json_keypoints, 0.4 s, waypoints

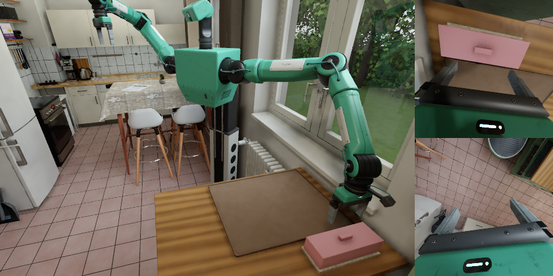R 396 -419 709, 0 0 -100, 0 100 0, 110. L 280 841 166, -1 1 -100, 83 -56 -1, 110. Base. Camera 996 850 757, -66 -60 -45, -66 75 -2
{"right": {"points": [396.8, -419.2, 828.8, 396.5, -484.2, 708.8, 396.5, -354.2, 708.8]}, "left": {"points": [281.0, 839.8, 286.0, 333.6, 804.3, 165.2, 226.1, 877.4, 166.9]}, "base": [0.0, 0.0, 0.000]}

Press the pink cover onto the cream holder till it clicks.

{"right": {"points": [396.6, -419.3, 828.9, 396.4, -484.2, 708.8, 396.4, -354.2, 709.0]}, "left": {"points": [269.6, 806.3, 315.6, 322.2, 769.6, 195.2, 214.8, 842.8, 196.1]}}
